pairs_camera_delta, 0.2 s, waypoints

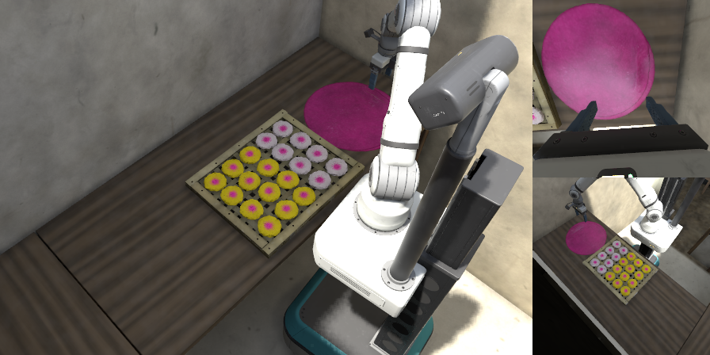R 400 -346 1755, -1 59 81, 69 -58 43, 88. Base. Camera 1360, 1 -60 -80

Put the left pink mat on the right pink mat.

done
